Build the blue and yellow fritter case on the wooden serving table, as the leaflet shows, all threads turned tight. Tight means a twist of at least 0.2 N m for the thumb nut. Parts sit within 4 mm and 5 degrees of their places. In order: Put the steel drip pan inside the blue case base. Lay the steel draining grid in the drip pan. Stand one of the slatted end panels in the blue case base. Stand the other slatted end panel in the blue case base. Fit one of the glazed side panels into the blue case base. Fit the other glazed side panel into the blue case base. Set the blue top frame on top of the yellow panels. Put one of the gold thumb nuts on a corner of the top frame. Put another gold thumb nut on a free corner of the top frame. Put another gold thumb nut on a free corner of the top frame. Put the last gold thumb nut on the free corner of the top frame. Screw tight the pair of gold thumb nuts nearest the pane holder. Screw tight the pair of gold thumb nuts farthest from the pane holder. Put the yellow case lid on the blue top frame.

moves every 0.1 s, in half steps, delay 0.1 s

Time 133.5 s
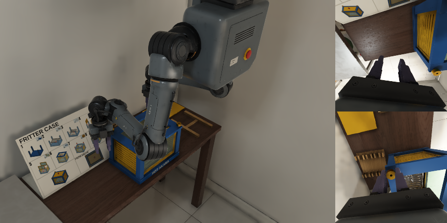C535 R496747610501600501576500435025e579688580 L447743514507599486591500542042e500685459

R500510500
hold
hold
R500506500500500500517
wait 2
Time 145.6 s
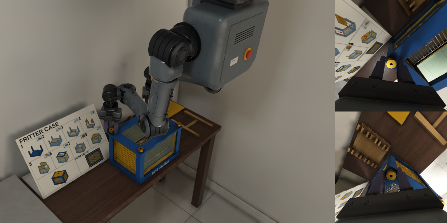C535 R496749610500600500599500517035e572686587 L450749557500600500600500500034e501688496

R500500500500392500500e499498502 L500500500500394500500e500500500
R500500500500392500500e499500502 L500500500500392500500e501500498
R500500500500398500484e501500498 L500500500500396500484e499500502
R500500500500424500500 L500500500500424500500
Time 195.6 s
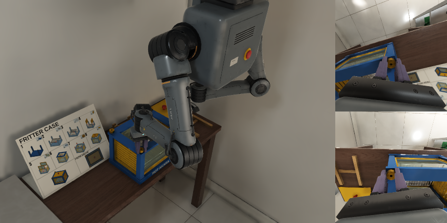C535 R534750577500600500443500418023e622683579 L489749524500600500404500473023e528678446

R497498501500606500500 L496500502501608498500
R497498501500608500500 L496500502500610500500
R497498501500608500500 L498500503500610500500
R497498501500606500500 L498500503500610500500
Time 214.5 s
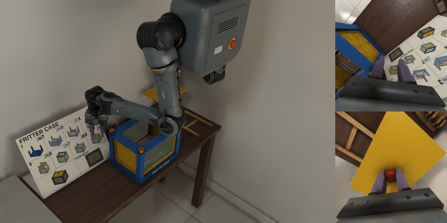C535 R516755677500600500400500493029e573688610 L437741539500600500400500502038e518686499

R479422415
R476442399
R473462388
R472478383
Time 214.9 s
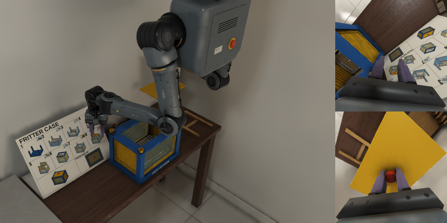C535 R512740657500600500400500493029e577689598 L437741539500600500400500502038e518686499

R472490383
R472498383e533496482
R473500381e530496492
R471500380e524498502
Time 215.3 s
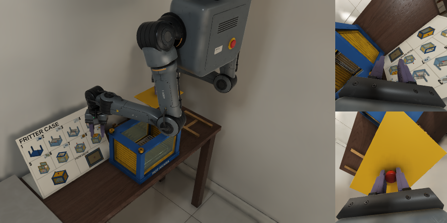C535 R506738631500600500400500493029e586688592 L437741539500600500400500502038e518686499

R473500381
R473500381
R473500381
R473502381
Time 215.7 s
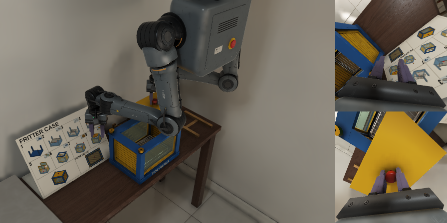C535 R500738605500600500400500493029e590688595 L437741539500600500400500502038e518686499

R473504381
R473506381
R473508388
R479512412
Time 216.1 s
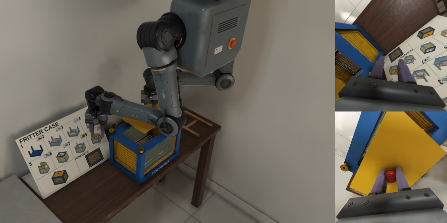C535 R495738579500600500400500493029e584688598 L437741539500600500400500502038e518686499

R486514439
R493510468
R497504489
hold
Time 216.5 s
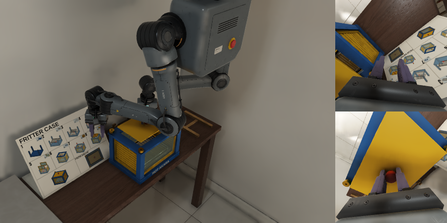C535 R492741567500600500400500493029e577689597 L437741538500600500400500502038e518686499

hold
hold
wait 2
R500514500500498500500
R502528501
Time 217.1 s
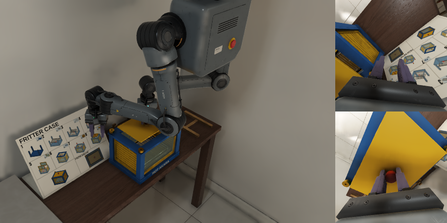C535 R492741567500600500400500493029e577689597 L437741539500600500400500502038e518686499

R502526501
R500518500
R498516499
R500514500
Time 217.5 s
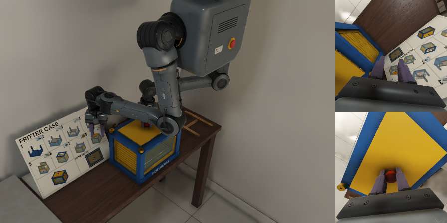C535 R492747567500600500400500492029e577689598 L437741539500600500400500502038e518686499

hold
hold
R500504500500500500521
hold
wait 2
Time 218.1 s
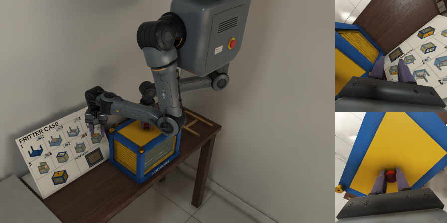C535 R492748567500600500400500492029e577689598 L437741539500600500400500502038e518686499

hold
hold
hold
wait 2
R500470500
